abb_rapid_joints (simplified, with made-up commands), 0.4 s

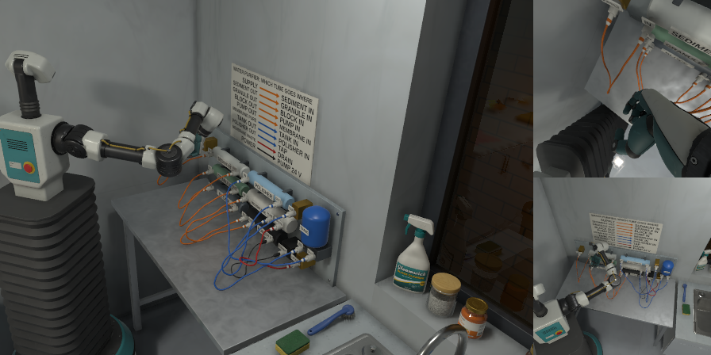R joints 22 80 94 118 -109 62, 339 -418 1158, -46 80 -39, 52 -11 -85, 17, tips 17 24 106, 17 70 108, 6 44 74, -10 40 66, -22 39 60. Torso joints 397. Base. Camera -1403 -1235 1970, 87 21 -44, 26 -97 5
MoveAbsJ [22.0,79.8,94.0,118.2,-108.9,62.4], v10, fine, tool0;
g_MoveTo 17.2;
Set_thumb [16.6,24.4,106.4];
Set_index [17.1,69.5,107.6];
Set_middle [6.1,43.7,74.4];
Set_ring [-10.2,40.0,65.7];
Set_little [-21.7,39.2,60.0];
Set_torso [396.9];
Set_base [0.0,0.0,0.0];

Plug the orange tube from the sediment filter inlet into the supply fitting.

MoveAbsJ [22.2,79.0,93.4,117.7,-109.4,63.2], v10, fine, tool0;
Set_index [16.9,70.2,107.6];
Set_middle [6.1,43.1,74.2];
Set_ring [-10.2,39.9,65.7];
Set_little [-21.5,39.2,60.0];
Set_base [0.0,-0.1,0.0];
